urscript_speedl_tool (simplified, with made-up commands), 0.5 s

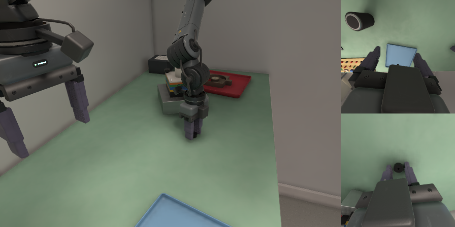R 71 435 623, 0 100 0, -68 0 -74, 36. L -186 185 281, 0 100 0, 53 0 85, 94. Base. Camera 453, -1 50 87, 100 2 0

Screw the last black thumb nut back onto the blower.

right: speedl(in_tool([0.000, 0.000, 0.001, 0.00, 0.00, 0.00]), a=5)
right: rq_move(255)
left: speedl(in_tool([0.000, 0.000, 0.000, 0.00, 0.00, 0.00]), a=5)
left: rq_move(0)
set_base([0.000, 0.000, 0.000])
